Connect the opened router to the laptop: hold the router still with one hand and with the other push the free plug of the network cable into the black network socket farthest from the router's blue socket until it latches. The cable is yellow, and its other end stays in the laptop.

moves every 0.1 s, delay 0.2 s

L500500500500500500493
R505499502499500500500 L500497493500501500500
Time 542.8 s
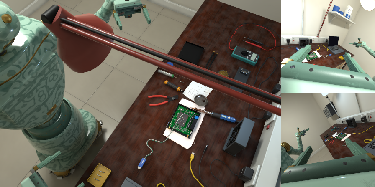C560 R442679286574506567561534429110e332698250 L489660421532507405405495468110e428714474

R512498505497499500493 L500493481500503500484
R522497508495499501500 L501489464500505500500
R532497511494498501496 L503485450500506500485
R537496513493498501500 L503481443501507500500
R538495513492498502496 L503480441501508500486
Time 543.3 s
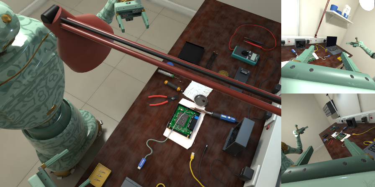C560 R448678289573510568562531428099e338698248 L489657411527507404404495473075e433713474

R538495513492499502500 L502481441500508499500
R539495514492499502497 L503482440500508499487e542467493
R537496513492498501500 L506485442502507500500e542462490
R535495512492498501500 L510490446503506500500e540461486
R534495512493499501500 L515495449505506500491e539468476
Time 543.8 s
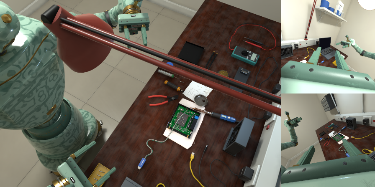C560 R469676296570521569565523427092e362694247 L491648379513510401401496487047e454698473

R535496513493499502500 L521500450507505500500e540478462
R537496513492498501496 L527506450510505500495e539483452
R538496513492498501500 L532514452513504499500e534484449
R539495513492498501500 L538520456516503499500
R539494514492499501500 L542526463518502499500
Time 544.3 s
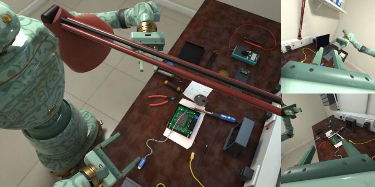C560 R487674304566532568568514428088e383687251 L502648353502524403400496497033e475683458

R538494514492499502500 L544530469519502499500
R539495514492498502500 L546533472519501498500
R538495513492498501500 L545533474519501498500
R534496512493499501500 L541530477518500498500
R528495510494499501500 L534525481516500499500
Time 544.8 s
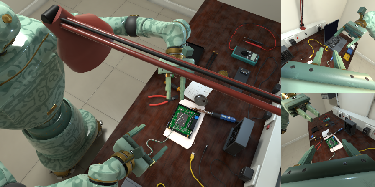C560 R508671311562544565570506429088e404674263 L525663335498553415400498501033e486672433

R521496508495499500500 L526519486512500499500
R515497505496500500500 L517512490508500498500
L508505495
R502499501 L502501498
hold
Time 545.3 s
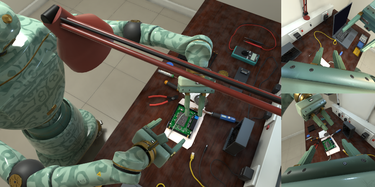C560 R520670315560550562572500430088e416663277 L539674327498570429400500502033e488659412

hold
hold
hold
R498499500 L499499501
L499498501
hold
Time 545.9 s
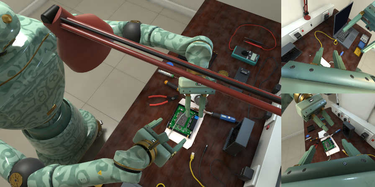C560 R520670315560550562571500430088e416663278 L539674327499571429400500502033e488659410

hold
hold
hold
R499499501e498493497
Re497487495
Re496484494
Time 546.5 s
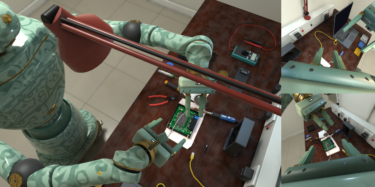C560 R520670315560550562571500430088e416663277 L539674327499571429400500502033e488659411

R499499500e496484495
Re497484497
Re498484498
Re498485499
hold
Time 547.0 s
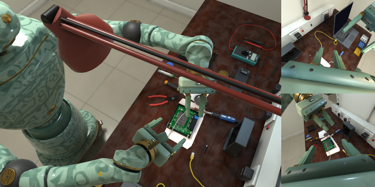C560 R520670315561550562571500430088e415655275 L539674327499570429400500502033e488659411

hold
hold
R499500500 L499501500
R500504500e501504499 L499505500e501504500
R500510500501500500500e502511496 L500510500501500501500e504510502
R501517500e503518491 L501516500e507516504
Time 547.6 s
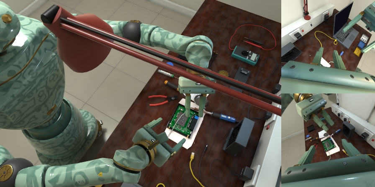C560 R520670315561550562571500430088e414651275 L539674327499571429400500502033e488659411

R501523499e503524487 L501522499e509523507
R500524499500500500500e503527487 L501525499e509526509
R499526500e503528487 L500527501e509528509
R499525501e503526488 L499523500e509526508
R500522500e503524488 L500521500e509525506
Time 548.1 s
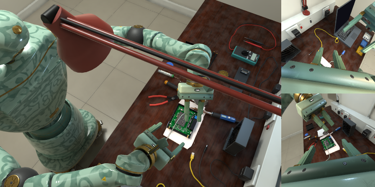C560 R520680315560550562571501430088e415661270 L540684327499571430400499501033e491668413

R500520500e504523489 L499520500e509524506
R499521500500500501500e504523489 L499522501e508525506
R499520501e504522489 L499520500e508523505
R499520501e504523489 L500520500e508524505
R499519500e503522488 L500519500e508524505
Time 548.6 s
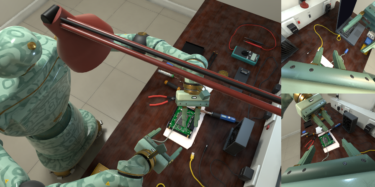C560 R520692315560550562571501430088e417674264 L540697327498571430400499501033e495682417

R499520500e503523488 L500520501e508524505
R499521501e504523489 L499520501e508524505
R499520501e504523489 L499520500e508524505
R499519501e504523489 L499519500e508524504
R499519500e504523489 L499520501e508524504
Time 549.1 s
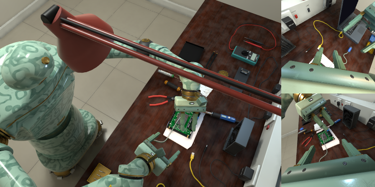C560 R520704315560551562571502430088e418686258 L540708327499571430400499501033e500694419

R499519500e504523490 L499519501e508524505
R499520501e504524490 L498519500e508524504
R499519501500499499500e504524490 L498519501e508524504
R498516501e504522490 L498516501e508522504
R498511501e505520491 L498511501e508519503
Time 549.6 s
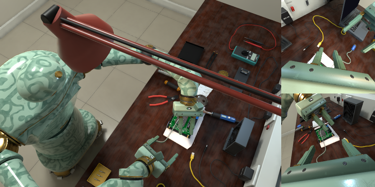C560 R520714315560551562571502430088e421698252 L540718327499571430400499501033e504707422

R498505502e504514494 L498506501499500499500e505513502
R498501501499500499500e501507497 L498500501
hold
R498499501
hold
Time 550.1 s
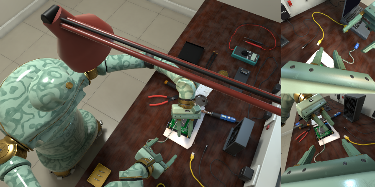C560 R520720315560550562572500430088e422707248 L540724327499570429400500501033e507715423

hold
L502503495503502499500
L505506489506505498500
L509511481509509497500
L512515478512511496500
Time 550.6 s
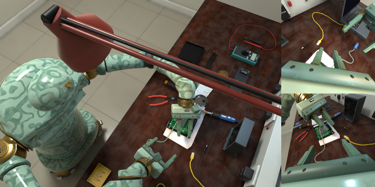C560 R519719315561550562572500430088e422707248 L540724327499571430400501502033e507714422

L513518475513512496500
L513520475513512496500
L512520478512511496500
L511518481510509496500
L509515485508507496500
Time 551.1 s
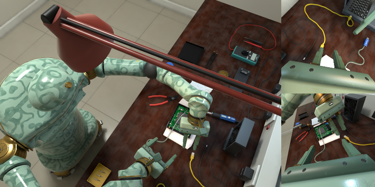C560 R520719315560550562572500430088e422707248 L546732316491584447403503522033e507706399

L506510490505505497500
L503505495503502498500
hold
hold
hold
